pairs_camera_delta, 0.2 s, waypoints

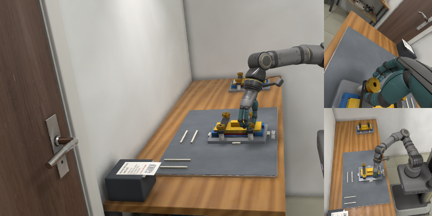R 299 53 1307, 14 94 32, -70 32 -64, 34, tips 13 16 104, 20 63 105, 5 63 105. Base. Camera 1338, -14 -94 -31

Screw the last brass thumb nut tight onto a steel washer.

position x=+0 y=+2 z=-1 rotation rx=-5.0 ry=-34.3 rz=-11.4 grip=+1 thumb thumb_x=+0 thumb_y=+0 thumb_z=+0 index index_x=+0 index_y=+0 index_z=+0 middle middle_x=+0 middle_y=+0 middle_z=+0 | base forward=+0 left=+0 turn_left=+0.0
